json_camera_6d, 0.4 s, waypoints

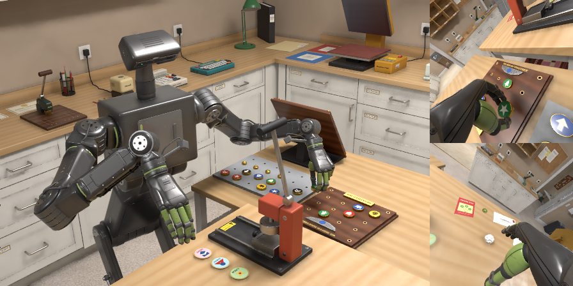R -94 208 1299, 3 91 40, 59 30 -74, 96, tips 15 -12 123, 21 106 124, 4 106 125, -13 107 122, -28 104 102. L 381 161 1931, 3 92 40, -31 -38 87, 32, tips 14 -20 124, 24 -68 125, 6 -67 125, -10 -43 56, -22 -41 51. Base. Camera 1822, -4 -92 -40
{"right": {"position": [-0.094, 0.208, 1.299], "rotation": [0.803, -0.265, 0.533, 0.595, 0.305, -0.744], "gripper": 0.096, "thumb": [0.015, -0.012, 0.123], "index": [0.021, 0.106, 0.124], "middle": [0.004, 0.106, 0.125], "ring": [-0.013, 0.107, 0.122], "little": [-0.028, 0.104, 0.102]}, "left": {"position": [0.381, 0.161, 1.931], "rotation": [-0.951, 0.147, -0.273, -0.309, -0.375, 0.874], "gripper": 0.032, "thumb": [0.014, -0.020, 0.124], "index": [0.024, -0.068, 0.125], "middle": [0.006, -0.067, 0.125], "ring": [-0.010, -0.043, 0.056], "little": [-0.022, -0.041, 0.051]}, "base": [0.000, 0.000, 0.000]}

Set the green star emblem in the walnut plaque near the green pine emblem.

{"right": {"position": [-0.095, 0.208, 1.299], "rotation": [0.803, -0.267, 0.533, 0.595, 0.303, -0.745], "gripper": 0.096, "thumb": [0.015, -0.012, 0.123], "index": [0.021, 0.106, 0.124], "middle": [0.004, 0.106, 0.125], "ring": [-0.013, 0.107, 0.122], "little": [-0.028, 0.104, 0.102]}, "left": {"position": [0.391, 0.167, 1.923], "rotation": [-0.950, 0.153, -0.271, -0.310, -0.371, 0.875], "gripper": 0.018, "thumb": [0.016, -0.036, 0.121], "index": [0.023, -0.060, 0.123], "middle": [0.006, -0.060, 0.123], "ring": [-0.010, -0.044, 0.056], "little": [-0.021, -0.041, 0.051]}, "base": [0.000, 0.000, 0.000]}
